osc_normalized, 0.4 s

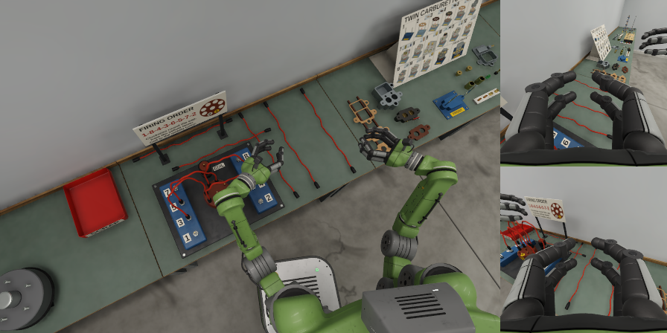R 571 -161 411, 68 69 -25, 71 -70 0, 22, tips 19 -19 146, 18 19 146, -18 19 147, -18 -19 146. L 570 159 412, 69 -68 -26, -70 -71 0, 22, tips 18 19 147, 18 -19 147, -18 -19 147, -18 19 147. Base. Camera 204 317 1354, 32 -7 -95, -13 -99 3

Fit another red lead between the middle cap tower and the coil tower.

[0.000, 0.012, 0.001, -0.005, -0.003, 0.000, 0.65, 0.000, 0.000, 0.000, 0.000, 0.000, 0.000, 0.000, 0.000, 0.000, 0.000, 0.000, 0.000, 0.000, 0.012, -0.002, 0.000, 0.000, 0.000, 0.65, 0.000, 0.000, 0.000, 0.000, 0.000, 0.000, 0.000, 0.000, 0.000, 0.000, 0.000, 0.000, -0.221, 0.640, -0.186]
